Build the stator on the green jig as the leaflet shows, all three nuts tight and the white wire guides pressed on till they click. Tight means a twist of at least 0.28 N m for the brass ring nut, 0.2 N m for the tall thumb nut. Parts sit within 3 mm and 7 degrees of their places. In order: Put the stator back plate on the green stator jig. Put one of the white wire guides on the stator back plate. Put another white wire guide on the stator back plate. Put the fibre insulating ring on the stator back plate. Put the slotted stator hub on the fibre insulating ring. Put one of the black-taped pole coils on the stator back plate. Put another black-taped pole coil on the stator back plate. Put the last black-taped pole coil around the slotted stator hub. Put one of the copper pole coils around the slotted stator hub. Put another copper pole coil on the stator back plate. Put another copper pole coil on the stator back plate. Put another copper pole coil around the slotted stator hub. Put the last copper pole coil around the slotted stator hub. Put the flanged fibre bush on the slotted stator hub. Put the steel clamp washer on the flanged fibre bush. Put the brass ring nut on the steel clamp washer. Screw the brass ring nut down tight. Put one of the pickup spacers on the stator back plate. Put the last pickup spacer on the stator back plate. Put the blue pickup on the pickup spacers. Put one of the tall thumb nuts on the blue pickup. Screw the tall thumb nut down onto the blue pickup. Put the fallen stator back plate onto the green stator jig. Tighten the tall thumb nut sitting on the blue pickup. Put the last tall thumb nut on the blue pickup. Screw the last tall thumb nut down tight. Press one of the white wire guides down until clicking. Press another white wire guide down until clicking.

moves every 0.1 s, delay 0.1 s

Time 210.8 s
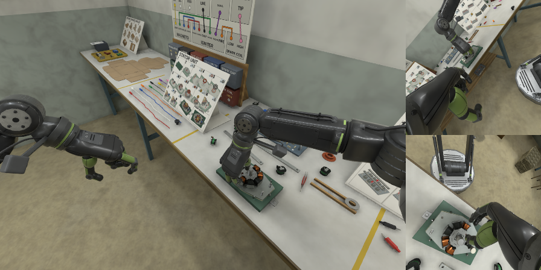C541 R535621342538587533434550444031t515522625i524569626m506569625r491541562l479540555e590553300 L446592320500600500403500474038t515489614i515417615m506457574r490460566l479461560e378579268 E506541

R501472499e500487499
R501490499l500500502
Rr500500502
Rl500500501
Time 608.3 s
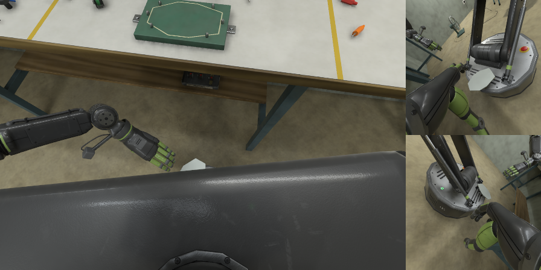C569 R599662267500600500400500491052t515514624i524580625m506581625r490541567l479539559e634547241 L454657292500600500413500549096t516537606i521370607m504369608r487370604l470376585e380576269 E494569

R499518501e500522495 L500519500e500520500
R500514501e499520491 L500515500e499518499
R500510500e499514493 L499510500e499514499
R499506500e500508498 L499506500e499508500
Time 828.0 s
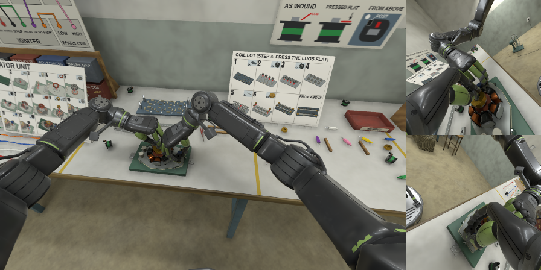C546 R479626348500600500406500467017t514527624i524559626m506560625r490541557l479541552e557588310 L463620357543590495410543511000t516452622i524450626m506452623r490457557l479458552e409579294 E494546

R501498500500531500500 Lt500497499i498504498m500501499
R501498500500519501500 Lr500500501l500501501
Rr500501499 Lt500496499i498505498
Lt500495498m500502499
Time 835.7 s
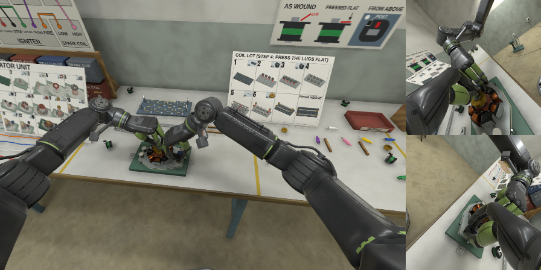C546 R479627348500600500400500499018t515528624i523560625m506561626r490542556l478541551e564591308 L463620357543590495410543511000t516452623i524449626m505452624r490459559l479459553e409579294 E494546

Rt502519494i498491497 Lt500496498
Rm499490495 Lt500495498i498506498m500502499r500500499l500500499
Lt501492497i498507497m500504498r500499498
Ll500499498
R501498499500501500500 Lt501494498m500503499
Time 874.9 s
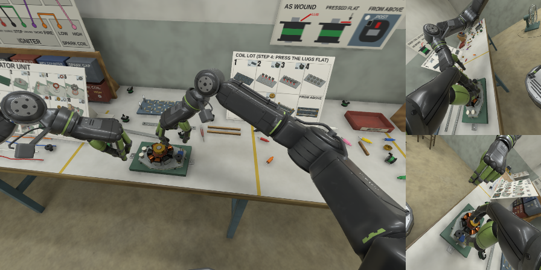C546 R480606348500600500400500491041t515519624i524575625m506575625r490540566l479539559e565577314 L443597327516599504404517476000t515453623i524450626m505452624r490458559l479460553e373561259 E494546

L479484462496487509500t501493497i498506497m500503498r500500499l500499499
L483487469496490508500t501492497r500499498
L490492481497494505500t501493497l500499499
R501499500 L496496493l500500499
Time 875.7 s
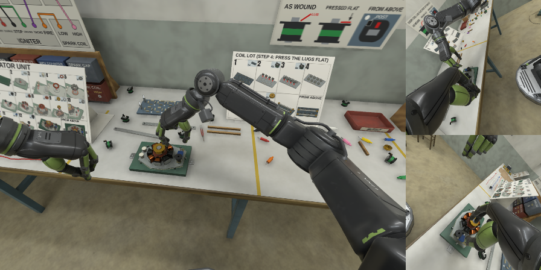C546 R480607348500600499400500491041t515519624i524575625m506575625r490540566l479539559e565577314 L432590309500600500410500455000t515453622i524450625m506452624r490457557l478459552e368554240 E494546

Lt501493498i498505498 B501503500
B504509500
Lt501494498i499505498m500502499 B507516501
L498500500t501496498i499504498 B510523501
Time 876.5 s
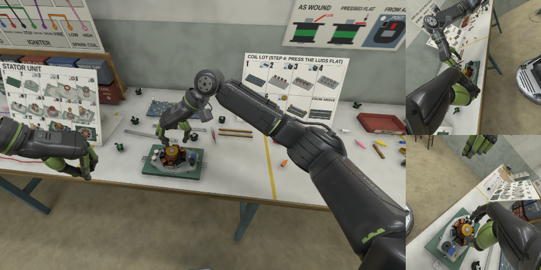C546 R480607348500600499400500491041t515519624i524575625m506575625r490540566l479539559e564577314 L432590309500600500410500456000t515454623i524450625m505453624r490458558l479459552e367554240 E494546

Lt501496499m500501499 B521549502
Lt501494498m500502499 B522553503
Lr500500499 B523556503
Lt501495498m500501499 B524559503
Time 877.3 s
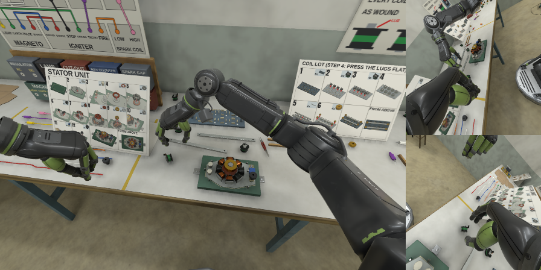C546 R480607348500600500400500491041t515519624i524575625m506575625r490540566l479539559e565577314 L432590309500600500410500456000t515453623i524450625m505452624r490458558l479459553e368553240 E494546

Lt501496498i498504498m500501499 B524558503
Lt501496498i498503498r499500500 B523554502
Lt501493498i498505498m500502499 B522551502
Lt501490496i498507497m500504498r500500499 B520547502
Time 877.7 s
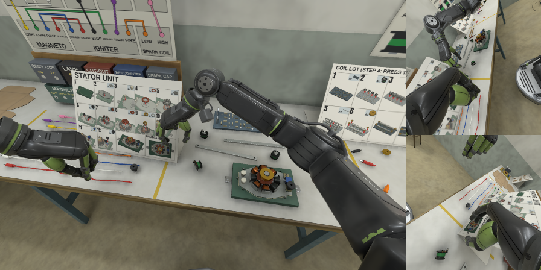C546 R480607348500600500400500491041t515519624i524575625m506575625r490540566l479539559e566577314 L432590309500600500410500456000t515454622i524450625m505453624r490458558l479459553e368553240 E494546

Lt501491497i498506497m500503498l500500499 B517542502
Lt501494498i499504498m500502499 B515537502
Lt501495498 B513532502
B511526501
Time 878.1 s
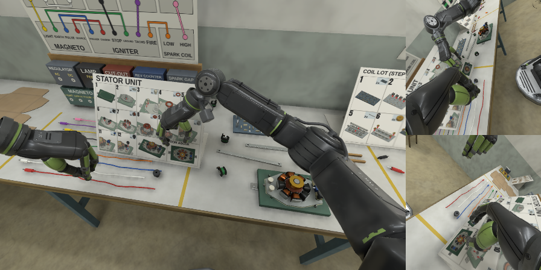C546 R481607348500600499400500491041t515519624i524575625m506575625r490540566l479539559e566577314 L433590308500600500410500456000t515453623i524451625m505453624r490458557l478459552e368553240 E494546

Lt501496498i499503498m501501499r500500501l500500501 B508519501
B505512501
Lt501495498 B502505500
Lt501494498i498504498m500502499
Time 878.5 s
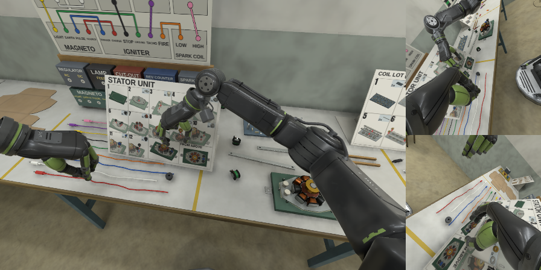C546 R481607348500600499400500491041t515519624i524575625m506575625r490540566l479539559e567577314 L433590308501600500410500456000t515454623i524451625m506453624r490458558l478459553e369553240 E494546

hold
hold
hold
hold
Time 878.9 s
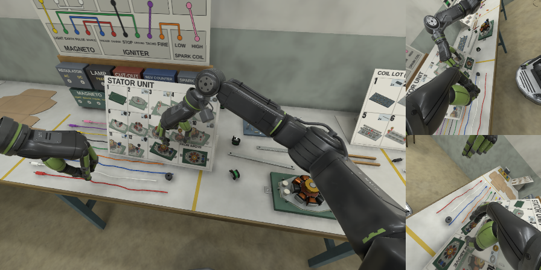C546 R480606348500600500400500491041t515519624i524575625m506575625r490540566l479539559e565577314 L432590309500600500410500456000t515454623i524451625m506453624r490458558l478459553e367554240 E494546

R495501492 L501499499
R489504483
R484510477
R482516476500499500500
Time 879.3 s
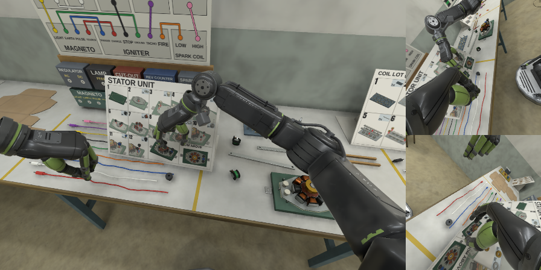C546 R477608344500600499400500491041t515519624i524575625m506575625r490540566l479539559e564578314 L432590308500600500410500456000t515454623i524451625m506453624r490458558l478459553e368553240 E494546

R486526480
R491532488
R496530493501499500500
R500522497
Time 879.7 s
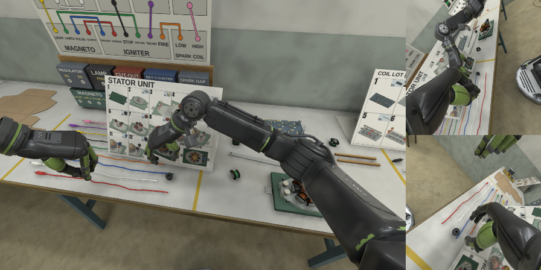C546 R471619337500600499400500490041t515519624i524575625m506575625r490540566l479539559e562585311 L432590309500600500410500456000t515454623i524451625m506453624r490458558l478459553e368554240 E494546

R501512499
hold
R501499499
hold
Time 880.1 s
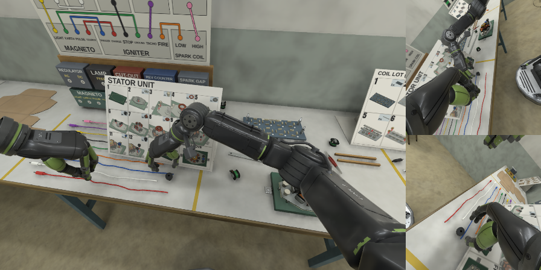C546 R470625336500600500401500489041t515519624i524575625m506575625r490540566l479539559e561588310 L432590309500600500410500456000t515454623i524451625m506453624r490458558l478459553e368554240 E494546

hold
hold
R501498500
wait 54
R504503495500498500500
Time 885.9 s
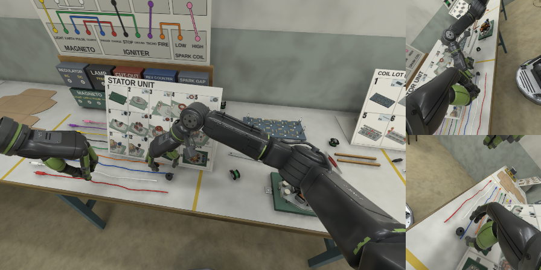C546 R470625336500600500401500489041t515519624i524575625m506575625r490540566l479539559e561588310 L432590309500600500410500456000t516454623i524450625m506453624r490458558l478459553e368554240 E494546

R506508491500496500500
R504513493
R502515497
R501516499
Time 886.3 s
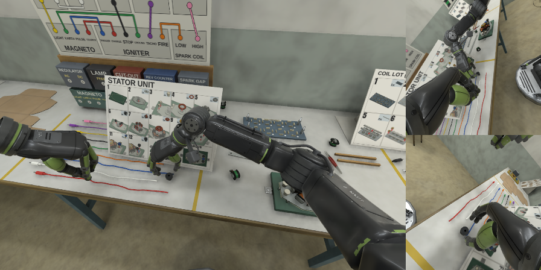C546 R472629334500600500401500486041t515519624i524575625m506575625r490540566l479539559e563590309 L432590309500600500410500456000t516454623i524450625m506453624r490458558l478459553e368554240 E494546

R501515500
R501511499
R501507499
hold
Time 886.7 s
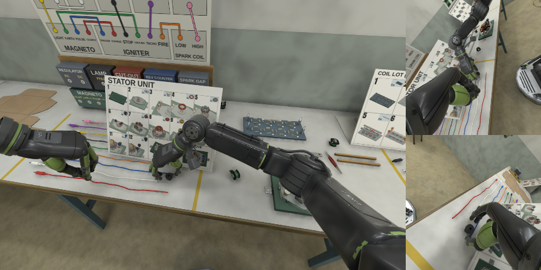C546 R472635334500600500401500486041t515519624i524575625m506575625r490540566l479539559e562593307 L432590309500600500410500456000t516454623i524450625m506453624r490458558l478459553e368554240 E494546

hold
Rt500505500i500495500m500495500
hold
Rt500505500i500495500m500495500
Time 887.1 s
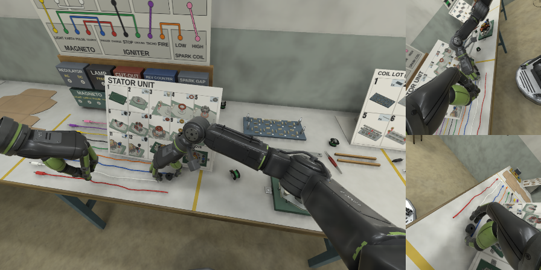C546 R472636334500600500401500486039t515520624i524574625m506574625r490540566l479539559e562593307 L432590309500600500410500456000t516454623i524450625m506453624r490458558l478459553e368554240 E494546

Rt500504500i500495500m500495500
Ri500495500m500495500
Rt500503500i500495500m500495500
Rt500503500i500495500m500495500
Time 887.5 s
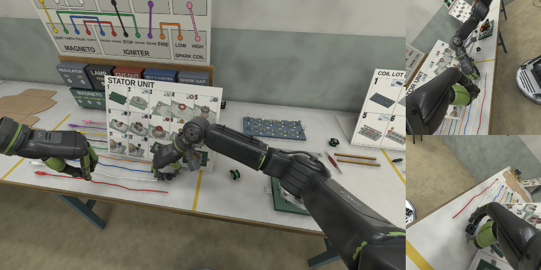C546 R472636334500600500401500486026t515526624i524567625m506567625r490540566l479539559e562593307 L432590309500600500410500456000t516454623i524450626m506453624r490458558l478459553e368554240 E494546

Rt500504500i500495500m500495500
Rt500499500i500495500m500495500
Rt500503499i499499499m500499499
Rt501509498i499497499m500497498r500501498l500500499 Lr500500499
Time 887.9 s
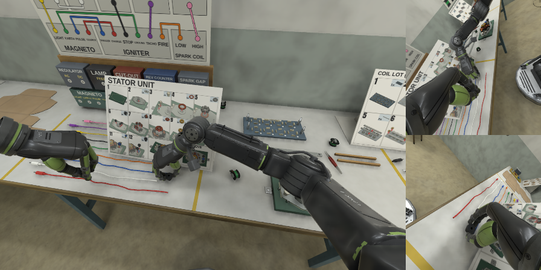C546 R472636334500600500401500486020t515526625i524562626m506562626r490540566l479539559e562593307 L432590309500600500410500456000t516454623i524450626m506453624r490458558l478459553e368554240 E494546

Rt502516496i499496498m500496497r500500497l501500497
Ri499494498m500494497r500500497
Ri499492498m500493498r500500497l501501497
Rr500500497
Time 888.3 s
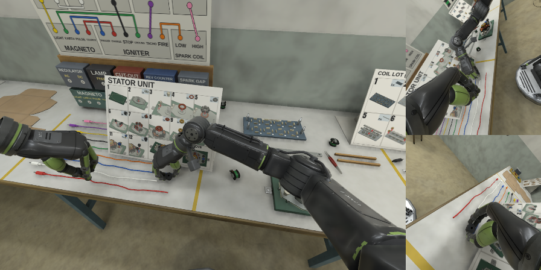C546 R472636334500600500401500486018t515529624i524562625m506562625r490540563l479539557e562593307 L432590309500600500410500456000t516454623i524450626m506453624r490458558l478459553e368554240 E494546

Rr500500497l500500498
Rm499493497r500500497l500500498
hold
R501498499t501514496r500501497l500501498
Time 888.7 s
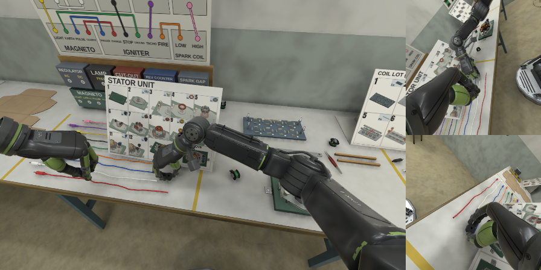C546 R472636334500600500401500486018t515529624i524562626m507562625r490540560l479540554e562593307 L432590309500600500410500456000t516454623i524450626m506453624r490458558l478459553e368554240 E494546

R501494499
R501490500
R501485500r500501499l500501499
R501480499
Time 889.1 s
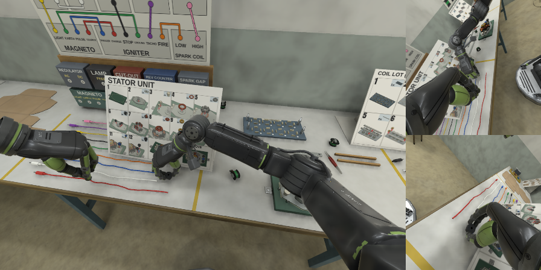C546 R472634334500600500401500486018t515529624i524562626m506561625r490541557l478541552e562593307 L432590309500600500410500456000t516454623i524450626m506453624r490458558l478459553e368554240 E494546

R501474499
R501475499r499502499 Li498505498
R501485499
hold
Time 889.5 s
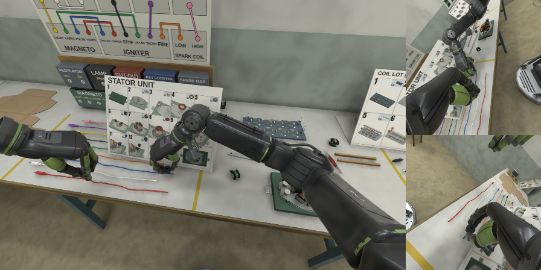C546 R472625334500600500401500486018t515529624i524562626m506561625r490542556l478542551e563589310 L432590309500600500410500456000t516454623i524450626m506453624r490458558l478459553e368554240 E494546

hold
hold
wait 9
Rt500514497m500494498
hold
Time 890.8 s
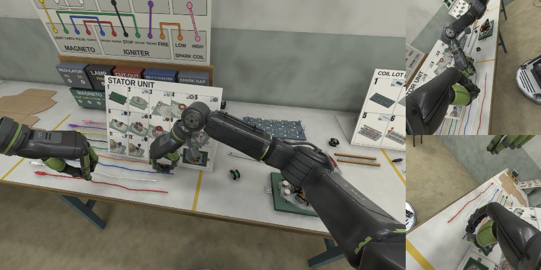C546 R472624334501600500401501486018t515529624i524562626m506561625r490543556l478542551e563588310 L432590309500600500410500456000t516454623i524450626m506453624r490458558l478459553e368554240 E494546

hold
hold
hold
hold
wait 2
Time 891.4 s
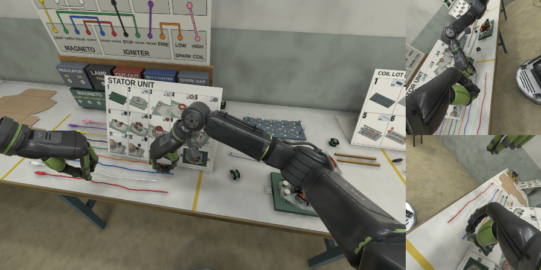C546 R472624334501600500401501486018t514529624i524561626m506562626r490543556l478542551e563588310 L432590309500600500410500456000t516454623i524450626m506453624r490458558l478459553e368554240 E494546

hold
hold
hold
hold
hold
hold
hold
hold
hold
Rt502514496
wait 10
R501488500500497501500e499492504
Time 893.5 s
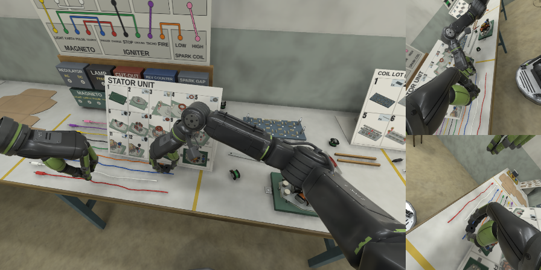C546 R472624334501600500401501486018t514529624i524562626m506562626r490543556l478542551e563588310 L432590309500600500410500456000t516454623i524450626m506453624r490458558l478459553e368554240 E494546

R502477499500494501500e498486507
R507470499500489500500
R513468498499485500500
R521472499499484500500
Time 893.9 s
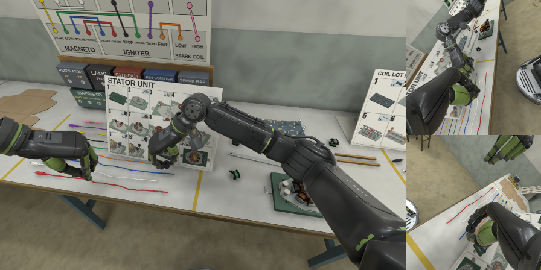C546 R473616334500600500403500476018t515529624i524562626m506562626r490543556l478542551e562584312 L432590309500600500410500456000t516454623i524450626m506453624r490458558l478459553e368554240 E494546

R529480499499484500500
R535487498499483500500
R537494497499483500500
R537498498499484499500
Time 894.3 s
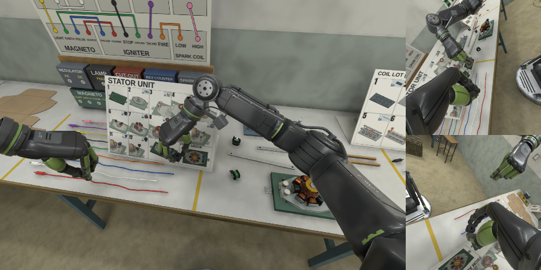C546 R484607333500600498412499453018t515529624i524562626m506562626r489543556l478542551e567579313 L432590309500600500410500456000t516454623i524450626m506453624r490458558l478459553e368554240 E494546

R536500498499484499500
R531500498500486499500
R524500498500489499500
R513499499
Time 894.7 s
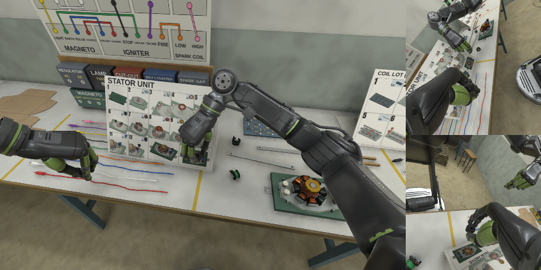C546 R499606333501600498425499433018t515529624i524562626m506562626r490543556l478542551e574579312 L432590309500600500410500456000t516454623i524450626m506453624r490458558l478459553e367554240 E494546

R505499499
hold
hold
hold
hold
